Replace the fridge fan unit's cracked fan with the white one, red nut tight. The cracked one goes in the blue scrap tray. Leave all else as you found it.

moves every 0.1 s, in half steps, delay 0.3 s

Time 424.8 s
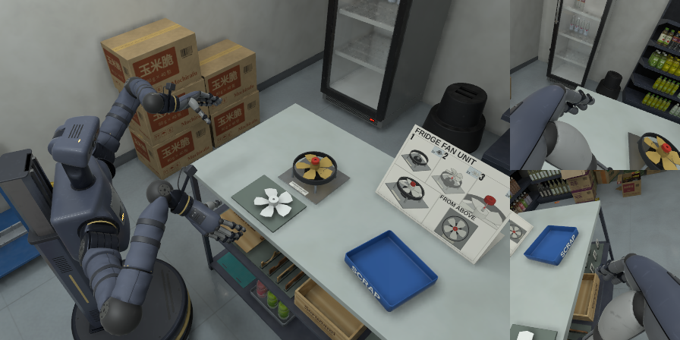C543 R474723437553566553559516421096t515488623i521606624m504606625r487607622l472604602e415718360 L453711554582554483472512405096t515512623i521394624m504394625r487393622l472396602e368715603

hold
R500498500 L500498500
R500490500e500490500 L500490500e500490500
R500480500e500480500 L500480500e500480500
R500472500e500472500 L499472499e500472500
R500466500e500466500 L499466499e500466500
R500456500e500458500 L500456500e500460500
R499448501e501454501 L499448501e501454499
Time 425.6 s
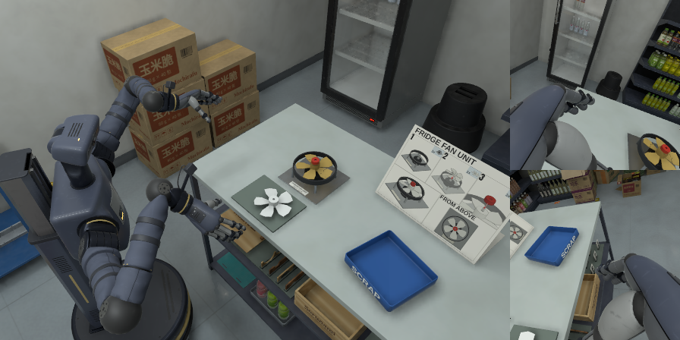C543 R474720437553566553559516421096t515488623i521606624m504606625r487607622l472604602e415715360 L453708554582554483472512405096t515512623i521394624m504394625r487393622l472396602e368711602

R497448500e501452501 L499448501e500454500
R500452500e500454500 L500452500e500454500
R500456500e500456500 L500456500e500456500
R500458500e500458500 L500458500e500456500
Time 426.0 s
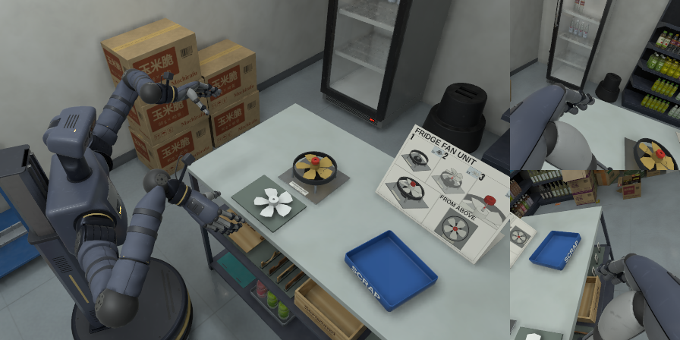C543 R474710437553566553559516421096t515488623i521606624m504606625r487607622l472604602e415705360 L453698554582554483472512405096t515512623i521394624m504394625r487393622l472396602e368702602

R500458500e500458500 L500458500e500456500
R500456500e500458500 L500456500e500456500
R500456500e500456500 L500456500e500458500
R500458500e499458499 L500458500e500458500
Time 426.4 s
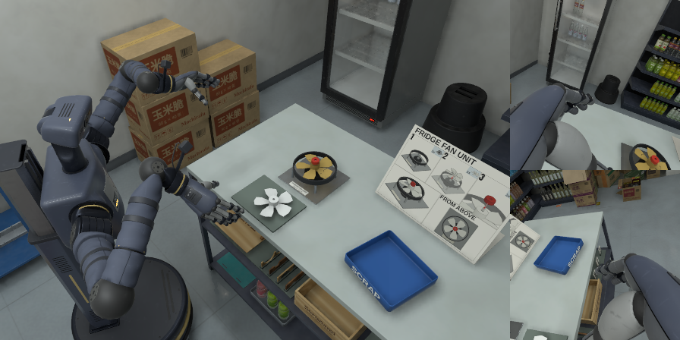C543 R474701437553566553559516421096t515488623i521606624m504606625r487607622l472604602e415695360 L453688554582554483472512405096t515512623i521394624m504394625r487393622l472396602e368692602

R500458500e500458500 L500458500e500458500
R500460500e500460500 L500458500e500458500
R500462500e500460500 L500460500e500460500
R500460500e500460500 L500460500e500460500
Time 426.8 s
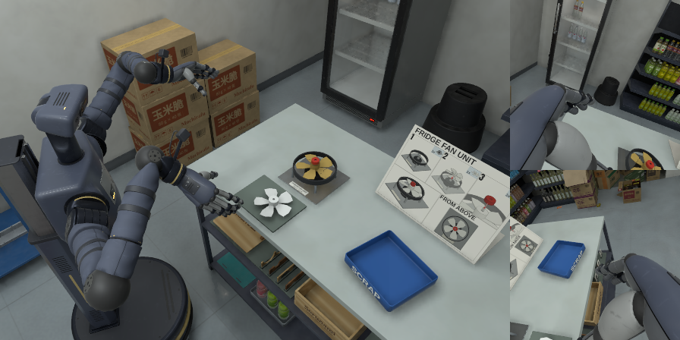C543 R474691437553566553559516421096t515488623i521606624m504606625r487607622l472604602e415686360 L453679554582554483472512405096t515512623i521394624m504394625r487393622l472396602e368683602

R500460500e500460500 L500462500e500460500
R500460500e500460500 L500460500e500460500
R500458500e500460500 L500458500e500460500
R499460499e500460500 L500460500e500462500
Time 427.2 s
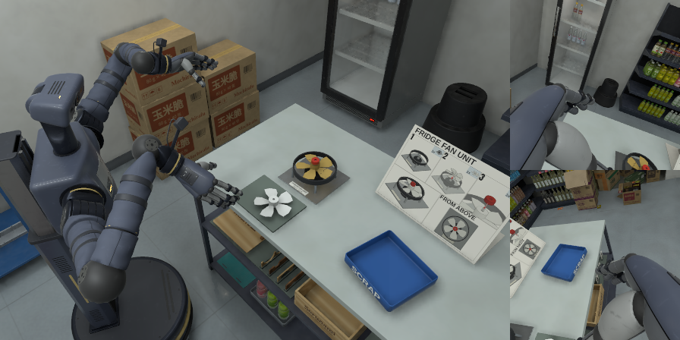C543 R474682437553566553559516421096t515488623i521606624m504606625r487607622l472604602e415677360 L453670554582554483472512405096t515512623i521394624m504394625r487393622l472396602e368674602

R497460500e500460500 L499460499e500460500
R500462500e500460500 L499462501e499460501
R500460500e500458500 L499458501e500458500
R500456500e500456500 L500456500e500458500
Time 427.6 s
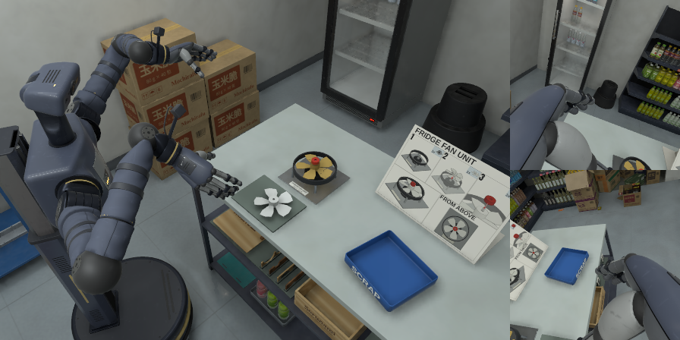C543 R474674437553566553559516421096t515488623i521606624m504606625r487607622l472604602e415669360 L453661554582554483472512405096t515512623i521394624m504394625r487393622l472396602e368666602

R500456500e500458500 L500458500e500458500
R500462500e500460500 L500462500e500460500
R500470500e500464497 L500468500e500462503
R500476500e500470497 L500478500e500470503
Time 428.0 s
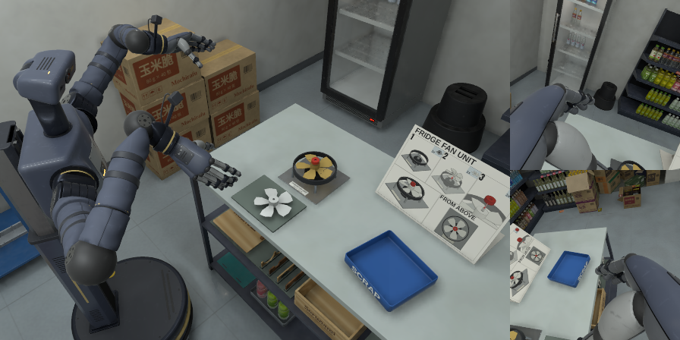C543 R474665437553566553559516421096t515488623i521606624m504606625r487607622l472604602e415660360 L453652554582554483472512405096t515512623i521394624m504394625r487393622l472396602e368656602

R500486500e499482499 L500486500e499482501
hold
hold
hold
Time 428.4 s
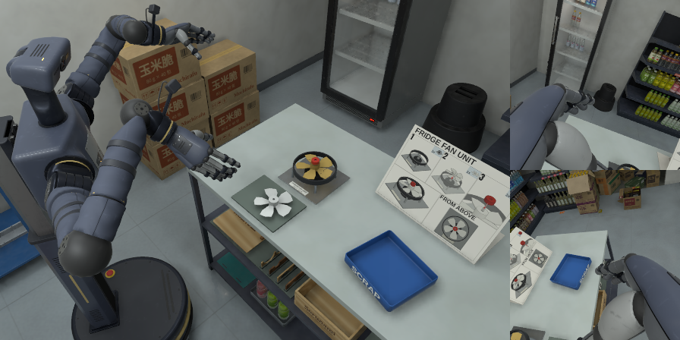C543 R474659437553566553559516421096t515488623i521606624m504606625r487607622l472604602e415654360 L453646554582554483472512405096t515512623i521394624m504394625r487393622l472396602e368650603

hold
B500500499
B500500494
B500500485
B500500475
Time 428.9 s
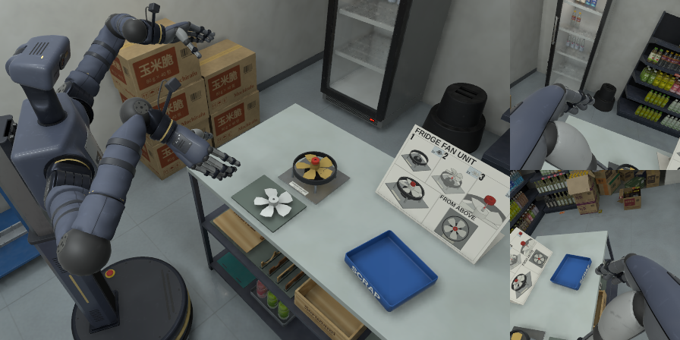C543 R474659437553566553559516421096t515488623i521606624m504606625r487607622l472604602e414654360 L453646554582554483472512405096t515512623i521394624m504394625r487393622l472396602e368650603

R499498496 B500500466
L500500494 B500500457
B500500449
B500500442
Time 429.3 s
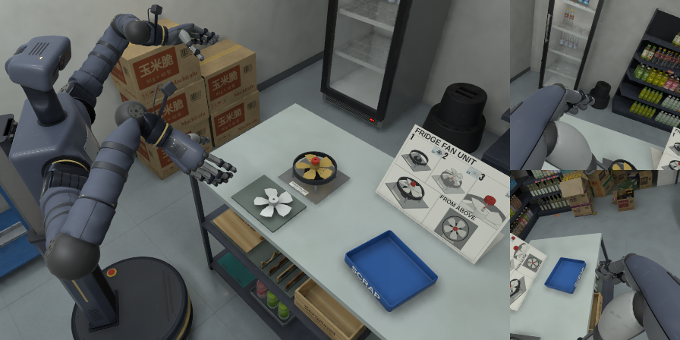C543 R471658428556566550554516417096t515488623i521606624m504606625r487607622l472604602e407653355 L458646546581554477466512407096t515512623i521394624m504394625r487393622l472396602e377650600

R499500499 B500500436
B500500430
L500498497 B500500425
B500500422
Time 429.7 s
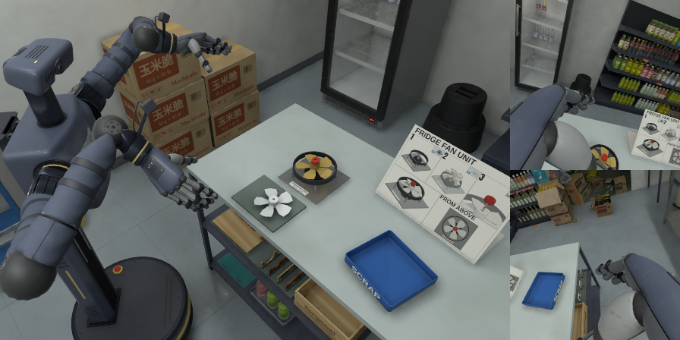C543 R463658409563566541541516410096t515488623i521606624m504606625r487607622l472604602e392654348 L468646528577554466453512413096t515512623i521394624m504394625r487393622l472396602e392650595

R499500499 B500500419
B500500418
B500500418
B500500419
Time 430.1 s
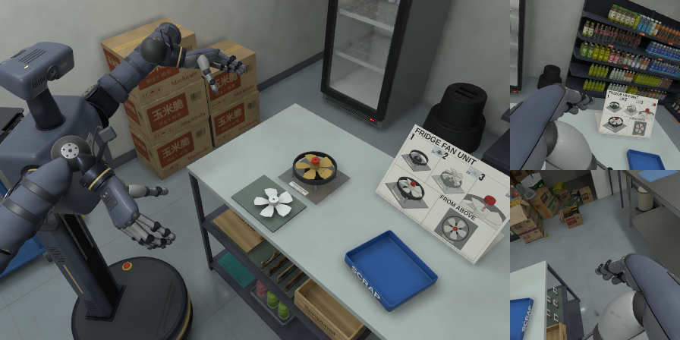C543 R443658379571566524517516403096t515488623i521606624m504606625r487607622l472604602e355654338 L477646493566554448432512428096t515512623i521394624m504394625r487393622l472396602e424650575

B500500420
B500500423
B500500428
B500500434
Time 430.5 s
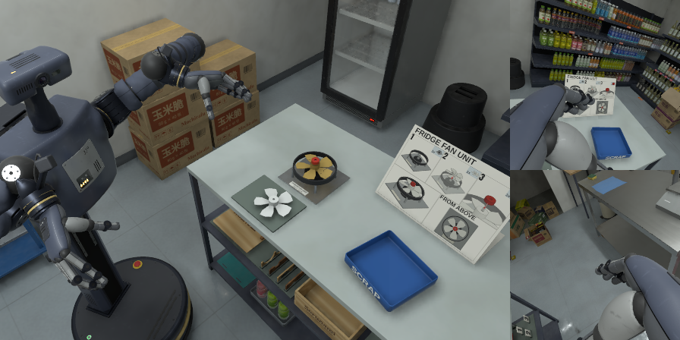C543 R417658357575566506493516402096t515488623i521606624m504606625r487607622l472604602e321654338 L478646459551554433417512446096t515512623i521394624m504394625r487393622l472396602e446650551

L500500503 B500500440
R501498501 B500500446
B500500454
L501500501 B500500463
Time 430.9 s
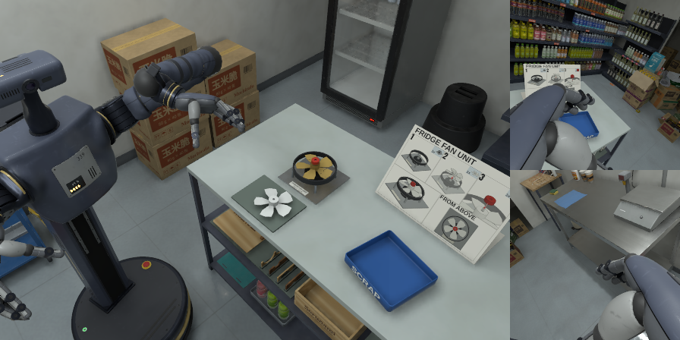C543 R394659345575566492476516404096t515488623i521606624m504606625r487607622l472604602e300654343 L473646434538554425408512462096t515512623i521394624m504394625r487393622l472396602e457650533

R501500501 L503500503 B500500472
R503500503 B500500480
B500500490
R504500502 L501500504 B503500501
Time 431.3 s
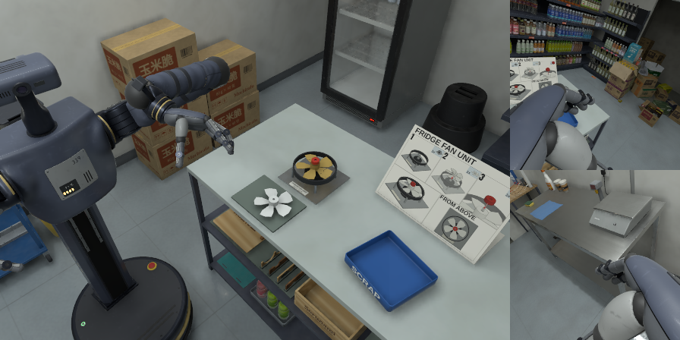C543 R376658338573566482462516409096t515488623i521606624m504606625r487607622l472604602e279654351 L466646416527554421404512475096t515512623i521394624m504394625r487393622l472396602e465650514

B512500513
B524500525
B535501536
R513504494 L513506494 B545502547
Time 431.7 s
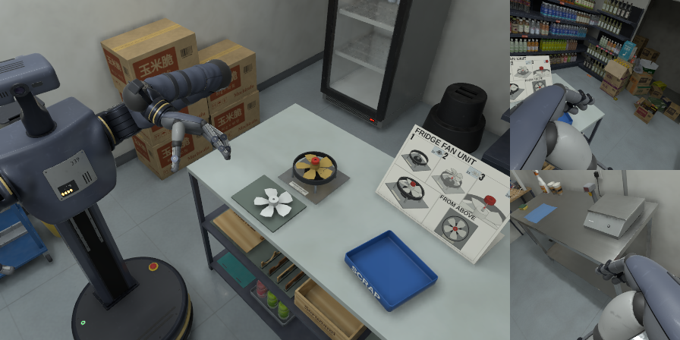C543 R376658338573566481462516409096t515488623i521606624m504606625r487607622l472604602e281653350 L467645415527554420404512476096t515512623i521394624m504394625r487393622l472396602e467650512

B554503555
R507500502 B560503559
B564504563
L503500503 B565504565
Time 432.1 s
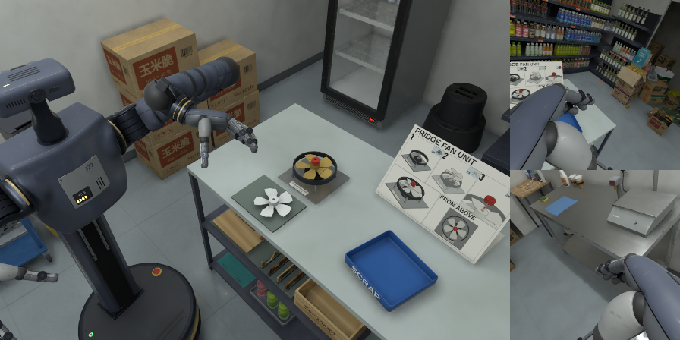C543 R409658332575566491475516405096t515488623i521606624m504606625r487607622l472604602e312653331 L488646420537554425408512463096t515512623i521394624m504394625r487393622l472396602e475650517

B565504564
B562503560
B557503556
B549503550
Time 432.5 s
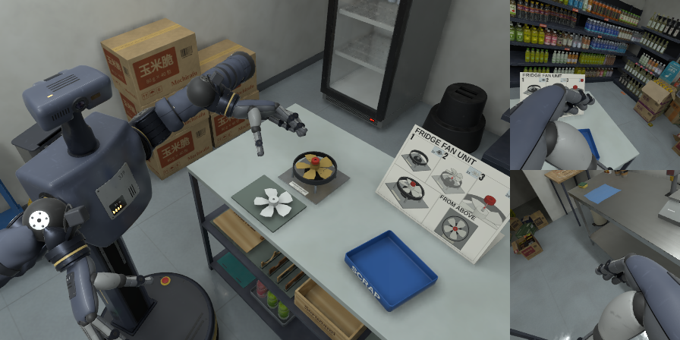C543 R458659331575566506493516402096t515488623i521606624m504606625r487607622l472604602e362653312 L519646433551555433417512446096t515512623i521394624m504394625r487393622l472396602e486650526

B540502541
L491496502 B529501527
L492496500 B517501516
R489496497 L490496495
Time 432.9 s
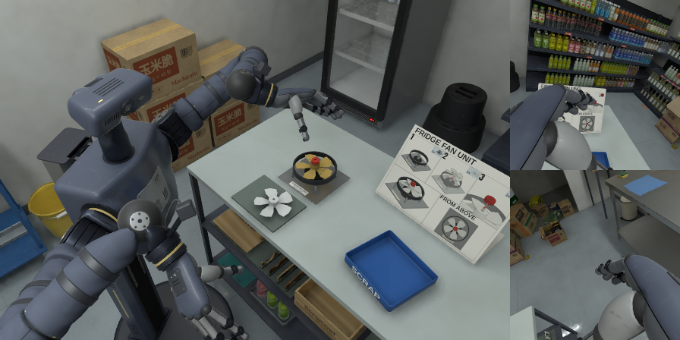C543 R496659338573566517508516402096t515488623i521606624m504606625r487607622l472604602e404653304 L540646448560555442426512434096t515512623i521394624m504394625r487393622l472396602e493650534

hold
hold
hold
R504502502
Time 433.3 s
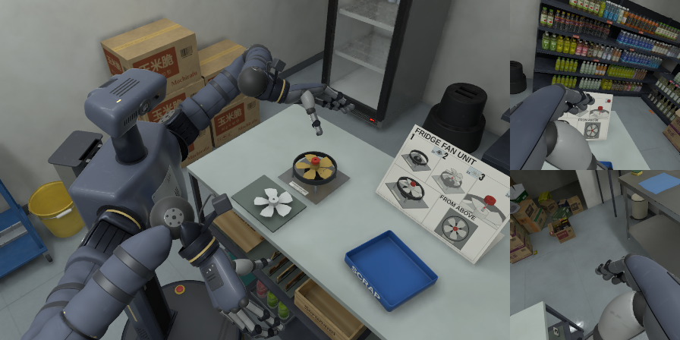C543 R502658339573566519511516402096t515488623i521606624m504606625r487607622l472604602e412653303 L544646450562554444428512432096t515512623i521394624m504394625r487393622l472396602e495650535

hold
hold
hold
hold
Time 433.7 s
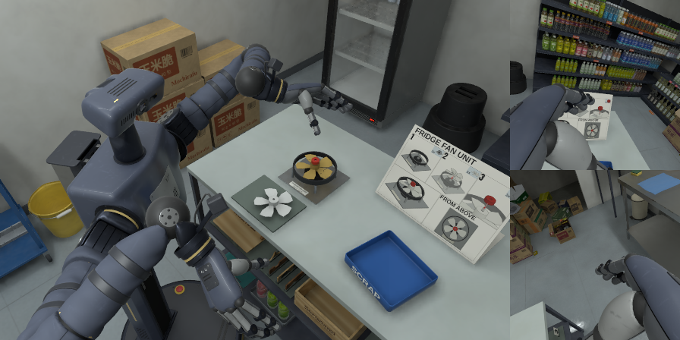C543 R502658339573566519511516402096t515488623i521606624m504606625r487607622l472604602e412653303 L544646451562554444428512432096t515512623i521394624m504394625r487393622l472396602e495650535

hold
hold
Lr500504501
Li501500500m501500500r500524499l501512505
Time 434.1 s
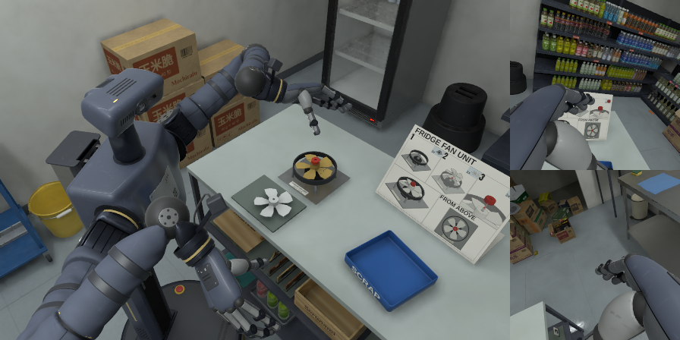C543 R502658339573566519511516402096t515488623i521606624m504606625r487607622l472604602e412653303 L543646451562554444428512432096t515512623i521394624m504394625r487393622l472396602e495650536

Li502500500m502500500r501558481l504543504
Li502500500r502560455l507563481
Lr503538450l506550456
Ll503523458
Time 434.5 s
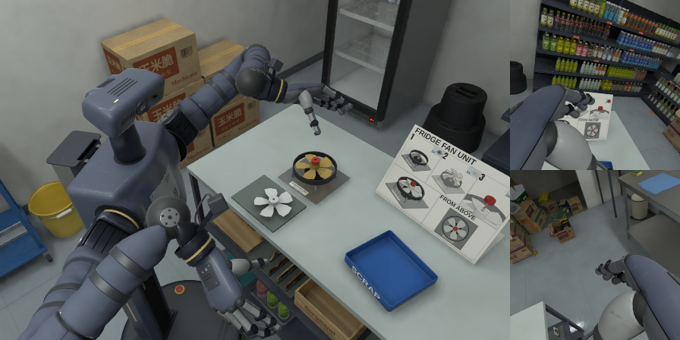C543 R502658339573566519511516402096t515488623i521606624m504606625r487607622l472604602e412653303 L543646451562554444428512432096t515512623i522395624m505394625r487422620l473412608e495650536

Lr501501489l500501475
Lr500500498l500499494
L500506506503502500500t500495501i501509501m500506500r500500496l500499496
L502530523510510502500t500488501i501515501m500512500
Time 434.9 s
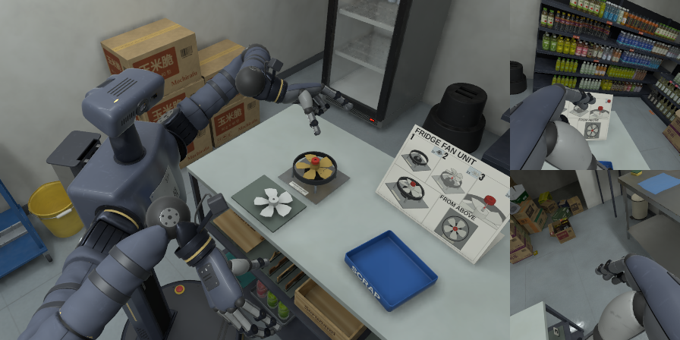C543 R502658339573566519511516402096t515488623i521606624m504606625r487607622l472604602e412653303 L543646451562554444428512432096t515512623i523394624m506394625r490460571l479462566e495650536

L505554541517520501500i500514500m500512500
L507574558523526501500t500487500i500511500m500512500
L510584567528528501500t500487500i500512500m500512500
L508588568530530503500t500486500i500512500m500512500
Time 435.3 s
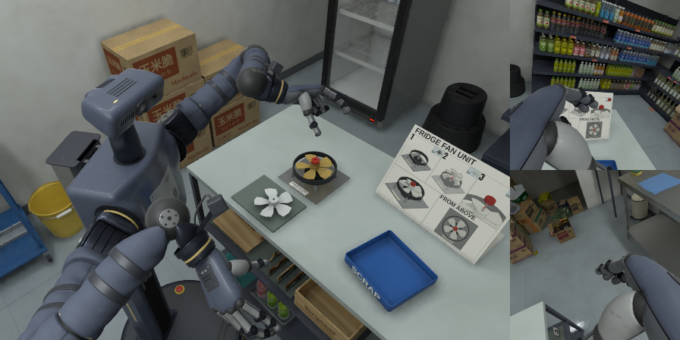C543 R502659339573566519511516402096t515488623i521606624m504606625r487607622l472604602e412653303 L544652455558559443423516438081t515502624i524409625m506404625r490460567l478461560e492656542

L507586564530532503500t500489500i500505500m500511500
L507586564528532501500t500496500i500503500m500505500
L508588566528530501500t500497500m500504500
L508588566530530503500t500496500i500504500r500499499
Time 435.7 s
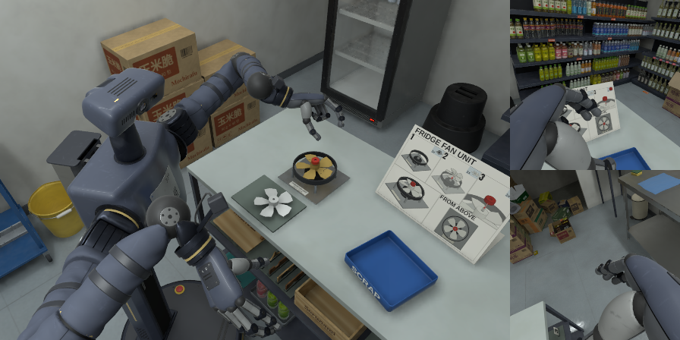C543 R502658339573566519511516402096t515488623i521606624m504606625r487607622l472604602e412653303 L545671469544571446411525461052t515487624i524421625m506419625r490460567l478461560e479670558

L508588566530530503500t500501500i500501500m500501500
L508588566528530501500t500494499i500503499m500504499
L507588564528530501500t499500500i500499500m500501500
L508588563531532501500t500500501
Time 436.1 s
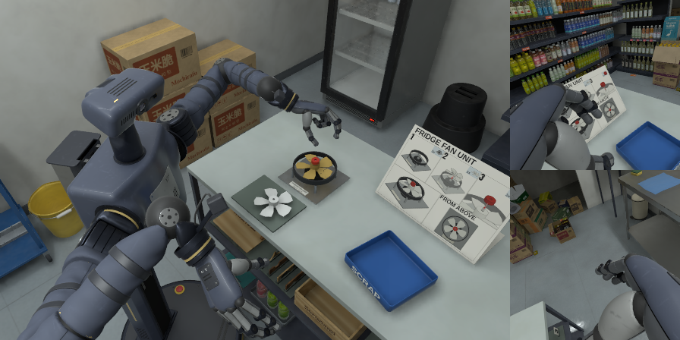C543 R502658339573566519511516402096t515488623i521606624m504606625r487607622l472604602e412653303 L546691483531583454405529489046t515484624i524424625m506422625r490460566l478461560e463679567

L508590563531532501500t500502501
L507590564530530503500t500501500
L507590564530530503500
L507588564531532501500
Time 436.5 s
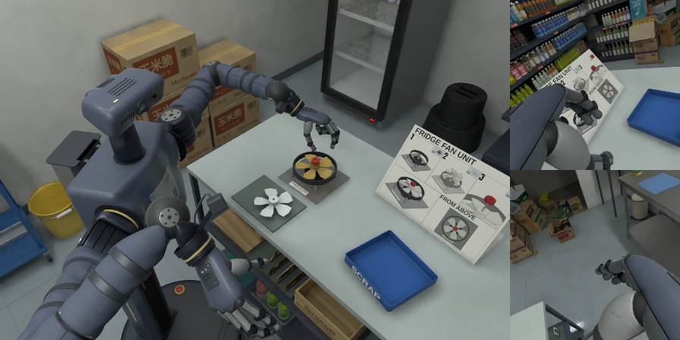C543 R502658339573566519511516402096t515488623i521606624m504606625r487607622l472604602e412653303 L547710498521592467405527517046t515484625i524423625m506423625r490459566l478461560e454682570

L506586563533538500500
L506576560530546500500
L507568558524552503500
L507554556515556502500
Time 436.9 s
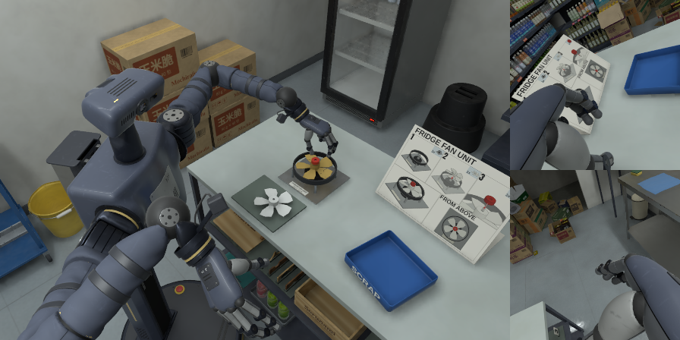C543 R502658339573566519511516402096t515488623i521606624m504606625r487607622l472604602e412653303 L548730512513598484413519545046t515484624i524423625m506423625r490459566l478461560e453683571

L506544551510560502500
L505534547507564502500
Re500500500 L505528541506566503500e562498476
L505522536506566503500
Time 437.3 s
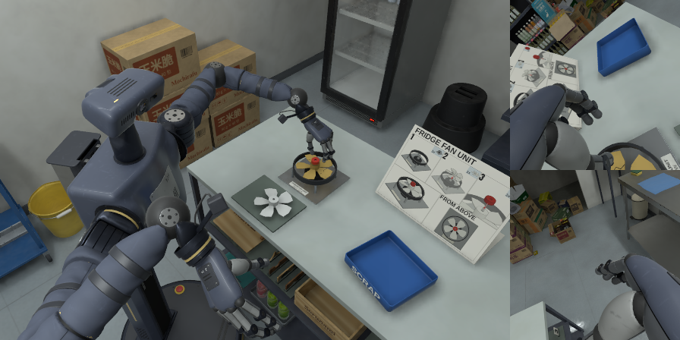C543 R502658339573566519511516402096t515488623i521606624m504606625r487607622l472604602e412653303 L550742525507600493438510578046t515484624i524423625m506423625r490459566l478461560e459683569

L507518531507566502500
L503520524507566502500
L502516517506564500500
L500514508506564500500
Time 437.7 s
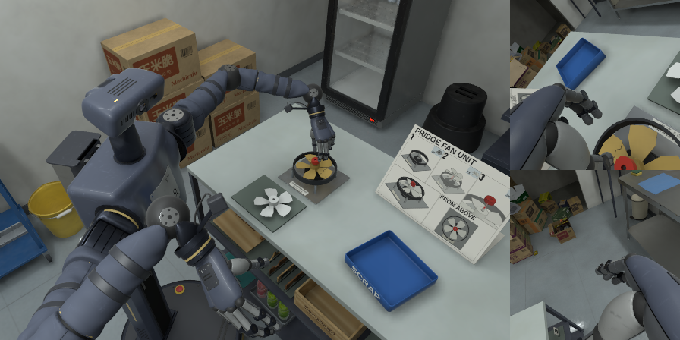C543 R502658339573566519511516402096t515488623i521606624m504606625r487607622l472604602e412653303 L550748533502600495482506598046t515484624i524423625m506423625r490459566l478461560e473684563

L500510503506566500500
L501508501504566499500e558502450
L500508500504564499500e556500452
L500506500504564499500e547502454
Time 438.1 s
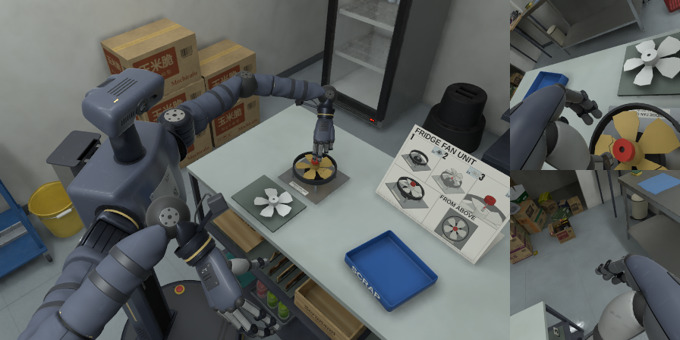C543 R502658339573566519511516402096t515488623i521606624m504606625r487607622l472604602e412653303 L550751535500600497530503595046t515484624i524423625m506423625r490459566l478461560e486686554

L500508500503562500500
L500504500503538500500
L499502499503514500500
hold
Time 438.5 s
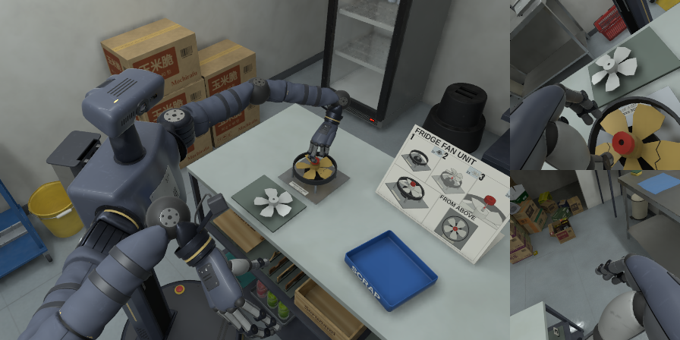C543 R502658339573566519511516402096t515488623i521606624m504606625r487607622l472604602e412654303 L551752536500600499570501571046t515484624i524423625m506423625r490459566l478461560e496687544

hold
L497510511t500499500
L495520521500498500500t501494500i500503500m500503500l501500499
L495528521t500498500i500502500m500501500l501500500
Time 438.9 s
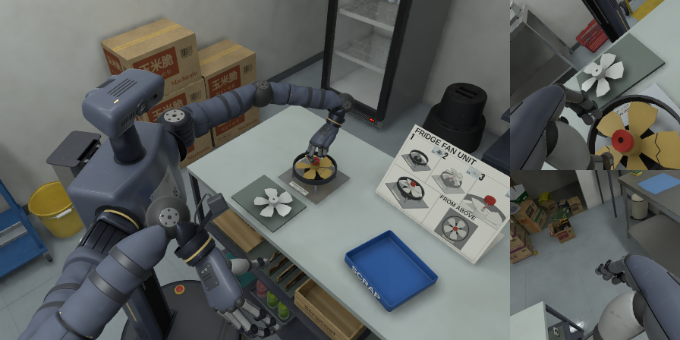C543 R502658339573566519511516402096t515488623i521606624m504606625r487607622l472604602e412654303 L550753536500600500574500567046t515484624i524423625m506423625r490459566l478461560e497687543

L497532514t500492499i500504500m500504499l500500499
L498534507t500501500i500501500m501500500l500500501
L500530503t500502500i500499500
L500518500
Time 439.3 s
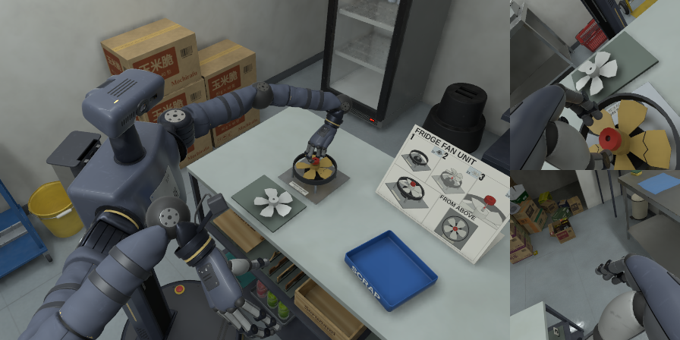C543 R502658339573566519511516402096t515488623i521606624m504606625r487607622l472604602e412654303 L549758539500600500574500567040t515480624i524425625m506425625r490459566l479461559e497690542

Li500499500m500499500
hold
hold
L499500499t500495500i500505500m500505500
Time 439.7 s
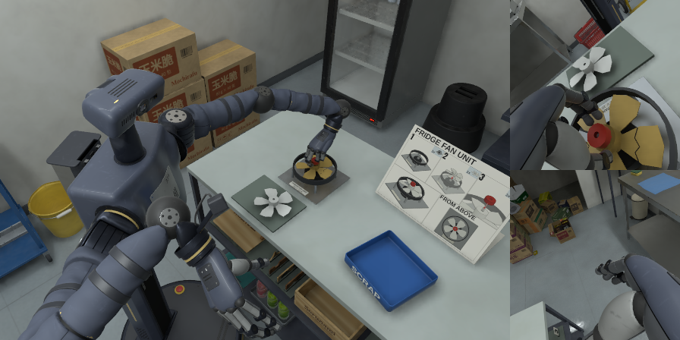C543 R502658339573566519511516402096t515488623i521606624m504606625r487607622l472604602e412654303 L549762540500600500574500567042t515482624i524424625m507425625r490459566l479461560e498692541

L499500499500498500500
L499500499500496500500i500505500m500505500
L500498500500494500500t500496500i500505500m500505500
L499498501500492500500t500501500i500505500m500505500
L499500501500488500500i500505500m500505500
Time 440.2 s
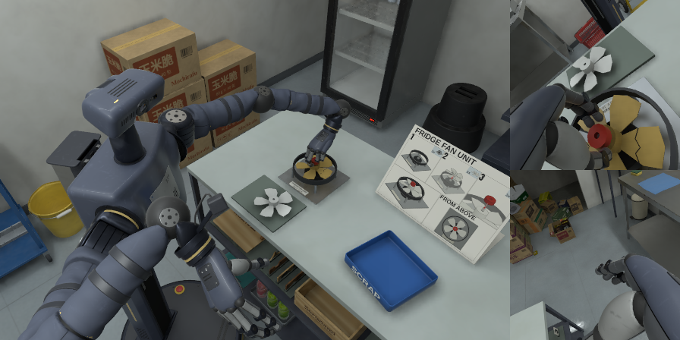C543 R502658339573566519511516402096t515488623i521606624m504606625r487607622l472604602e412654303 L549762540500600500573500568033t515477624i524429625m507430625r490459566l479461560e497692542

L499500501500478500500i500505500m500505500
L500500500500464500500i500505500m500501500e478492523
L500500500500434500500i500505500
L501500501499406499500t500497500i500502500m500503499l500500499
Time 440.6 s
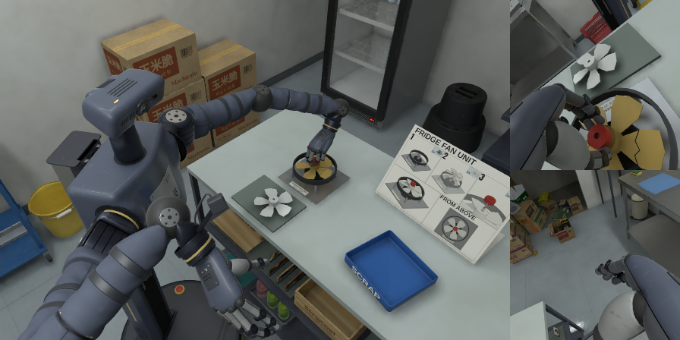C543 R502658339573566519511516402096t515488623i521606624m504606625r487607622l472604602e412654303 L549762540500600500566500576028t515478624i524435625m507435626r490459566l479461560e496692544

L501500501499394499500t501490498i499504498m499506498r500500498l500500498e410480576
L503498503500390497500t501484496i498507497m499510496r500500497l501500497
L501500504500390500500t501484496i498508497
L501498504499392499500m500510496r500500497l501500497
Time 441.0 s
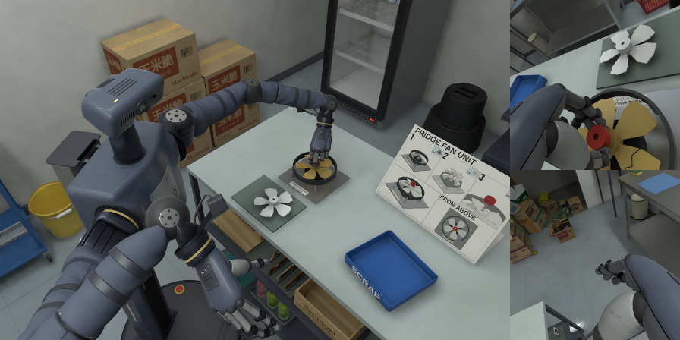C543 R502658339573566519511516402096t515488623i521606624m504606625r487607622l472604602e412653303 L549762539500600500510500599025t515476624i524437626m507434626r490459565l479461559e483689556

L501498504500406497500t500487497r500500497
L500498506500422497500l500500498
L500500506501430499500r500500497l500500498
L500500506501434499500m499511496l500500498
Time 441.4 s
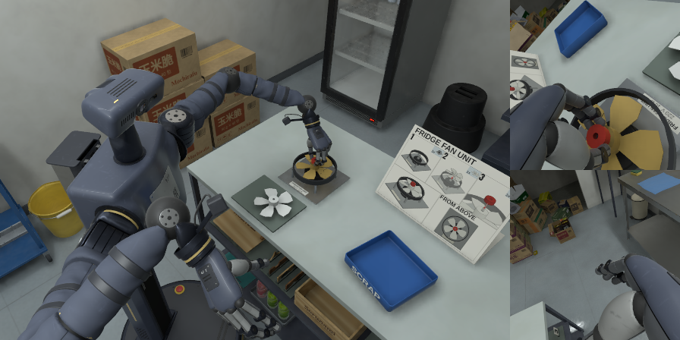C543 R502658339573566519511516402096t515488623i521606624m504606625r487607622l472604602e412653303 L549762539499600500439499579023t516473624i524437625m507434625r490460561l479461556e464686567

L500498506500440500500
L498500504500444500500r500499498l500499498
L497500506501444499500
L497500506501440499500
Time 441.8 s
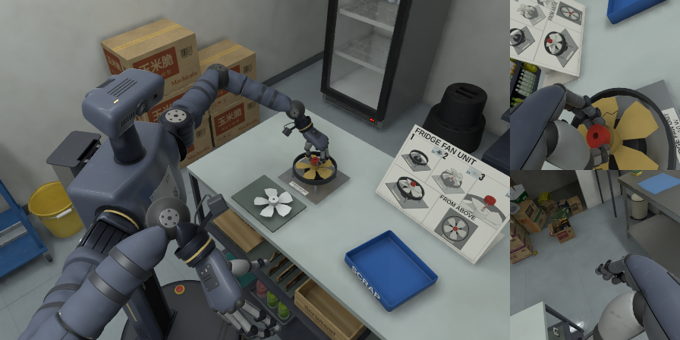C543 R502658339573566519511516402096t515488623i521606624m504606625r487607622l472604602e412653303 L549762539499600500409499541023t516473624i524437625m506434626r491460559l479461554e457685569

L497500506501438501500r499499499l500499499
L497500506501436501500
L497500506503430500500
L496498504503416500500t499488497r500499499l500499499
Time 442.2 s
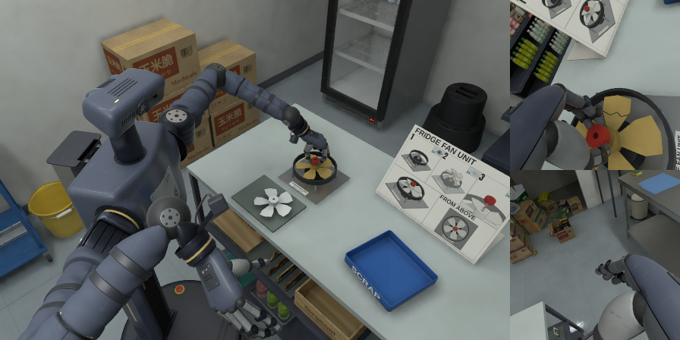C543 R502658339573566519511516402096t515488623i521606624m504606625r487607622l472604602e412653303 L550762539499600499400499500023t516473624i524437625m506434626r490459557l479459552e457684569

Re500500500 L496500504503402500500e561502477
L496500504501394501500
L496498504501392501500
L494500503503390503500
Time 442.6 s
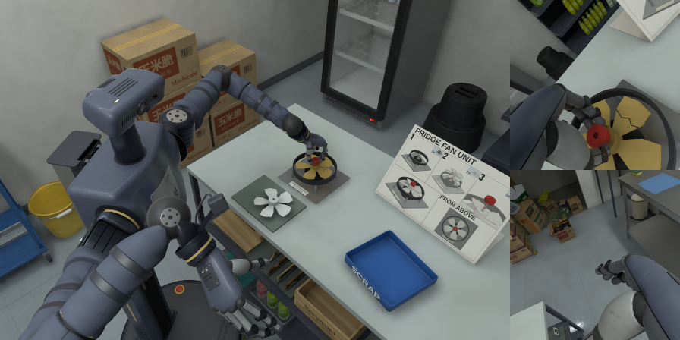C543 R502658339573566519511516402096t515488623i521606624m504606625r487607622l472604602e412653303 L550762539500600499418500443023t516473624i524437625m506434626r490458556l478458551e465685567

L493498501503390503500e585508445
L493498501503390503500
L493498501500390503500
L493498498500390503500
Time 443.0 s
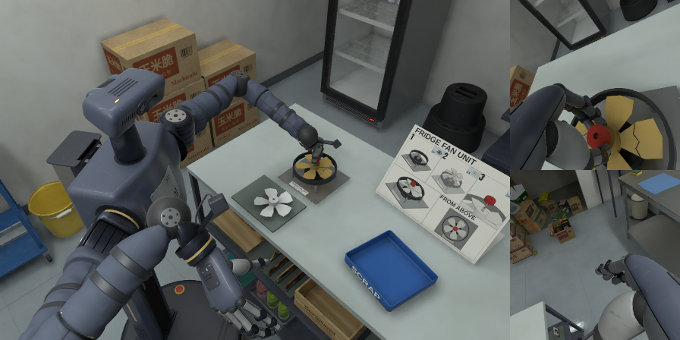C543 R502658339573566519511516402096t515488623i521606624m504606625r487607622l472604602e412653303 L550762540501600499484499401023t516473624i524437625m506434626r490457556l478458551e482687557

L493498495500404503500t497486496e545514454
L493498495500444503500
hold
L495498494501498501500
